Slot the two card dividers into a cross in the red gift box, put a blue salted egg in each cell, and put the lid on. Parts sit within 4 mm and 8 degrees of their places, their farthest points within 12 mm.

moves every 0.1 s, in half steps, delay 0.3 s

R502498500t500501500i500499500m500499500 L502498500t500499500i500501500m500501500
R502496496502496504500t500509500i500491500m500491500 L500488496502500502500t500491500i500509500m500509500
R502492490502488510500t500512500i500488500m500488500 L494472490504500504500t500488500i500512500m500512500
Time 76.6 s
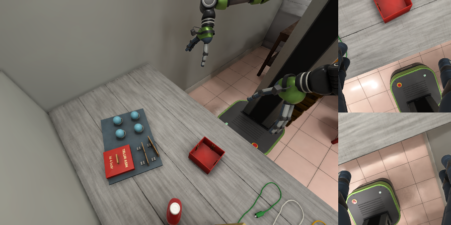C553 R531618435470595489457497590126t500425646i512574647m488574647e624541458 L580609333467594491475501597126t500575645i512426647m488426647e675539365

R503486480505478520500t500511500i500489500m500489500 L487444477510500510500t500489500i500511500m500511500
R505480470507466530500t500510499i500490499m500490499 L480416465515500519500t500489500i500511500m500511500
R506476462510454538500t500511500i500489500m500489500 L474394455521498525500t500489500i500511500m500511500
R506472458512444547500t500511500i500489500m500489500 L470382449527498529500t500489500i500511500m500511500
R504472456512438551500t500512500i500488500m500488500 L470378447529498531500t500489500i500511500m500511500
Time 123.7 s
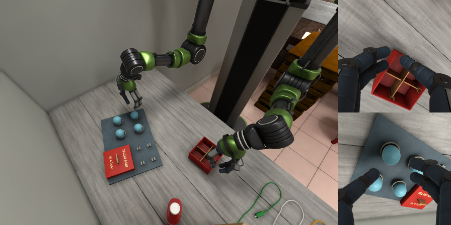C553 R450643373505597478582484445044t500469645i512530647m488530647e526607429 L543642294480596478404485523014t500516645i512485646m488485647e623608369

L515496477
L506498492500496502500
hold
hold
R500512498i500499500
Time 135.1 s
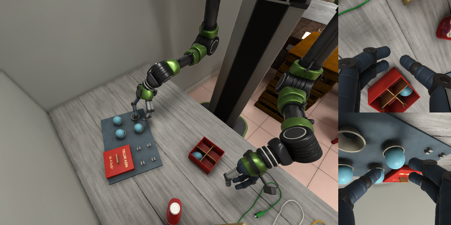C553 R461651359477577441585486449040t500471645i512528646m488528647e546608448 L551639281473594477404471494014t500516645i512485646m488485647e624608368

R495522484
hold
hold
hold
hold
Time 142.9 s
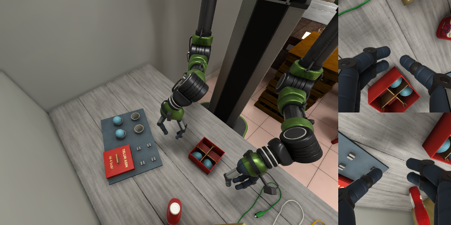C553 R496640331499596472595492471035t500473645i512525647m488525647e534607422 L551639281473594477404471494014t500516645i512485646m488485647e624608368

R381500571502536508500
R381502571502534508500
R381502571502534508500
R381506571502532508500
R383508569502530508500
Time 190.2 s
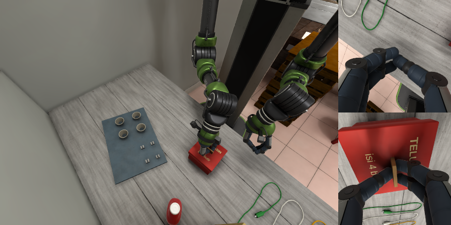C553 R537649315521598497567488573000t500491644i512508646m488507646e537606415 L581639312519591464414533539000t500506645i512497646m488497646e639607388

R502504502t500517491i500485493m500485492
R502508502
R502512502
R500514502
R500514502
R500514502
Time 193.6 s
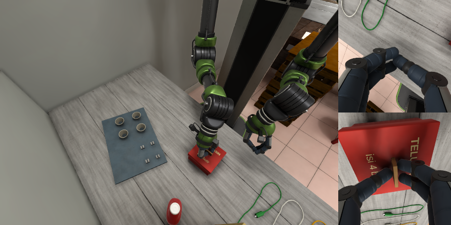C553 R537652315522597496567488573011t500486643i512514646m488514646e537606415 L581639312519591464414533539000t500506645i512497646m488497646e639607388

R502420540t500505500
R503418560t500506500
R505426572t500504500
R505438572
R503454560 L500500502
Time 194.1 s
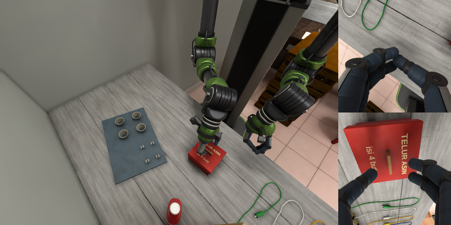C553 R537642317522597496567488573043t500467645i512528646m488527647e537606417 L581639312519591464414533539000t500506645i512497646m488497646e639607388

R502468544
R501484526
hold
hold
hold
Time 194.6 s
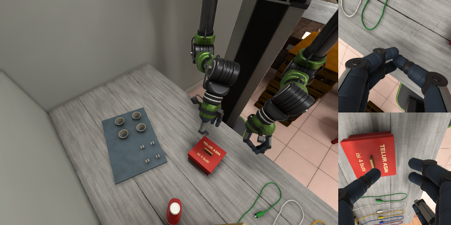C553 R537629331522597496567488573040t500471645i512528647m488528647e537607425 L581639312519591464414533539000t500506645i512497646m488497646e639607388

hold
hold
hold
hold
hold
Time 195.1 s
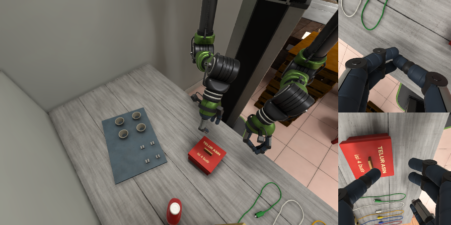C553 R537628332522597496567488573040t500471645i512528647m488528647e537608426 L581639312519591464414533539000t500506645i512497646m488497646e639607388

hold
hold
hold
hold
hold
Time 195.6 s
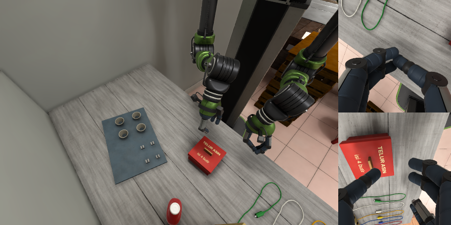C553 R537628332522597496567488573040t500471645i512528647m488528647e537608426 L581639312519591464414533539000t500506645i512497646m488497646e639607388

done
